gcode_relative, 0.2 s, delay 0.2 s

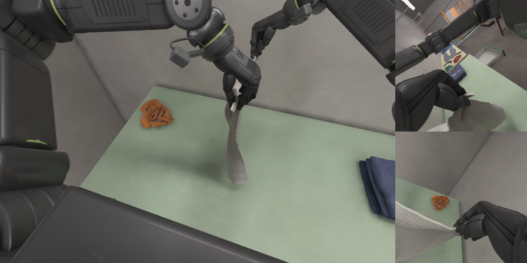R 612 -7 1340, -7 4 -100, 47 88 0, 0, tips 12 41 103, 19 44 106, 2 41 105, -10 38 102, -23 40 91. L 391 13 1339, -1 -9 -100, 3 100 -9, 2, tips 14 -29 106, 18 -44 106, 4 -43 106, -11 -39 103, -23 -40 92. Base. Head 17 54. Camera 124 25 1585, 56 17 -81, 29 -96 0

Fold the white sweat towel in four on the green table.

T1 G91 G1 X1.8 Y-2.5 Z-0.8 A0.1 B0.1 C0.0 S0.0
T2 G91 G1 X1.7 Y-2.5 Z-0.5 A0.1 B0.1 C0.0 S0.0
M100 (base) 0.2 -0.3 0.0
